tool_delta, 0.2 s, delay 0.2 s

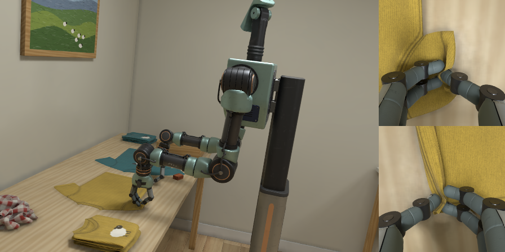R -113 630 1662, -23 94 -26, -94 -14 32, 2, tips 0 -10 143, 12 11 145, -12 7 143. L -127 631 1400, 1 98 21, 96 4 -26, 0, tips 0 7 142, 12 -5 144, -12 -6 143. Base. Camera 646, 2 19 98, 99 -12 0

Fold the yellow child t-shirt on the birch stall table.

R499506504500500500498t500515493i500488496m500492498 L500501504499500500500t500483490i500511494m500511496 B500500500
